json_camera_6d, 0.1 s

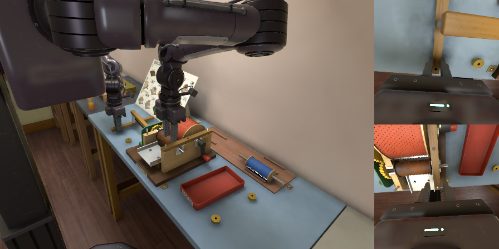R -59 38 779, -4 87 49, 62 41 -67, 32. L -332 11 1085, -5 87 49, 62 41 -67, 17. Base. Camera 1444, 4 -87 -49
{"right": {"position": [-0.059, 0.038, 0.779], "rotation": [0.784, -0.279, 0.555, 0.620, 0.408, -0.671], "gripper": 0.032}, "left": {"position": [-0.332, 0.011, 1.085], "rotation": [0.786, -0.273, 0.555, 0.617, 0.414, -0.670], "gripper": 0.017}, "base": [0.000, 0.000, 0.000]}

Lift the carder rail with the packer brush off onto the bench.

{"right": {"position": [-0.058, 0.038, 0.779], "rotation": [0.784, -0.279, 0.555, 0.620, 0.409, -0.670], "gripper": 0.032}, "left": {"position": [-0.331, 0.022, 1.091], "rotation": [0.786, -0.276, 0.553, 0.617, 0.413, -0.670], "gripper": 0.009}, "base": [0.000, 0.000, 0.000]}
